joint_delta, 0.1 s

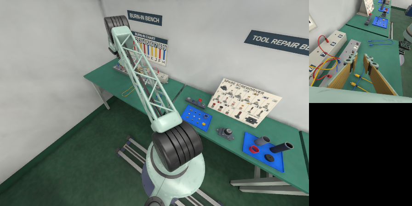R joints 29 68 60 -29 89 -33, 691 -549 969, -69 -18 -70, -25 97 0, 26. Torso joints 224. Base. Camera 23 147 1648, 36 -52 -78, -82 -57 0

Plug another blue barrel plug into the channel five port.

R490545459480581525500 B500500500
